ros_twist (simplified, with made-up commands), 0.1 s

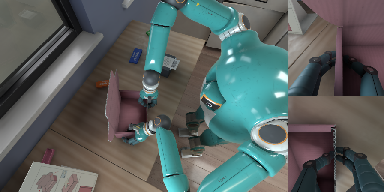R 418 -23 42, 10 8 -99, -99 -2 -10, 0, tips 0 -10 145, 12 7 146, -12 6 146. L 529 150 30, 75 9 -66, -2 -99 -16, 10, tips 0 27 145, 12 -1 146, -12 0 145. Base. Camera 406 337 824, 3 -47 -88, -100 1 -4

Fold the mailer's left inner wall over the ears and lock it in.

right_twist: {linear: {x: 0.000, y: 0.000, z: 0.000}, angular: {x: 0.00, y: 0.00, z: 0.00}}
right_gripper: {position: 0.000}
right_thumb: {thumb_x: 0.000, thumb_y: 0.000, thumb_z: 0.000}
right_index: {index_x: 0.000, index_y: 0.000, index_z: 0.000}
right_middle: {middle_x: 0.000, middle_y: 0.000, middle_z: 0.000}
left_twist: {linear: {x: 0.000, y: -0.002, z: -0.017}, angular: {x: 0.04, y: -0.11, z: 0.03}}
left_gripper: {position: 0.009}
left_thumb: {thumb_x: 0.000, thumb_y: 0.000, thumb_z: 0.000}
left_index: {index_x: 0.000, index_y: 0.000, index_z: 0.000}
left_middle: {middle_x: 0.000, middle_y: 0.000, middle_z: 0.000}
cmd_vel: {linear: {x: 0.000, y: 0.000}, angular: {z: 0.00}}
